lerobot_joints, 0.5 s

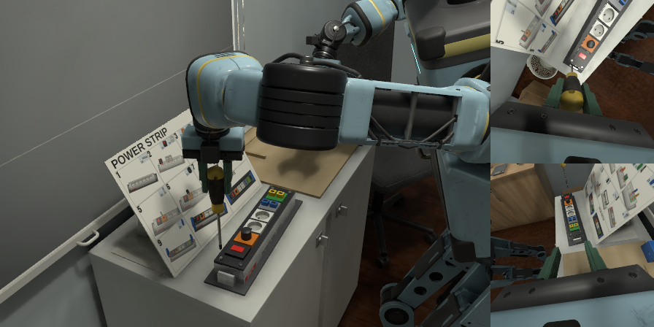R joints 46 93 -44 128 -51 41 -64, 359 -271 250, 21 76 -62, 96 -27 0, 46. L joints 126 35 -115 98 -76 74 -27, 497 181 246, 0 0 -100, -100 -9 0, 33. Torso joints 472. Base. Camera 270 922 753, 19 -84 -51, -98 -21 -2
{"right_j1.pos": 46.0, "right_j2.pos": 92.5, "right_j3.pos": -44.5, "right_j4.pos": 127.8, "right_j5.pos": -51.5, "right_j6.pos": 40.6, "right_j7.pos": -64.1, "right_grip.pos": 42, "left_j1.pos": 126.3, "left_j2.pos": 34.8, "left_j3.pos": -115.3, "left_j4.pos": 98.4, "left_j5.pos": -76.3, "left_j6.pos": 73.8, "left_j7.pos": -26.6, "left_grip.pos": 30, "t1.pos": 472.2, "forward.pos": 0.0, "left.pos": 0.0, "turn_left.pos": 0.0}

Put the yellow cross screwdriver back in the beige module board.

{"right_j1.pos": 46.0, "right_j2.pos": 92.6, "right_j3.pos": -44.5, "right_j4.pos": 127.8, "right_j5.pos": -51.4, "right_j6.pos": 40.5, "right_j7.pos": -64.2, "right_grip.pos": 42, "left_j1.pos": 125.9, "left_j2.pos": 34.7, "left_j3.pos": -116.4, "left_j4.pos": 98.7, "left_j5.pos": -77.0, "left_j6.pos": 72.1, "left_j7.pos": -6.3, "left_grip.pos": 0, "t1.pos": 472.2, "forward.pos": 0.0, "left.pos": 0.0, "turn_left.pos": 0.0}
